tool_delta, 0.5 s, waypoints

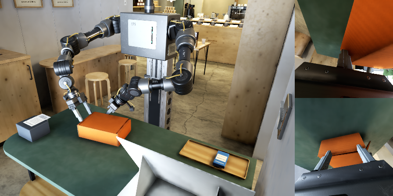R -335 589 1031, 43 89 -15, 32 1 95, 79. L -221 605 1091, -61 77 21, -33 0 -94, 0. Base. Camera 672, 1 42 91, 100 -2 0

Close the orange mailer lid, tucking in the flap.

R506502514498502500501 L470529466499500499500 B500500500
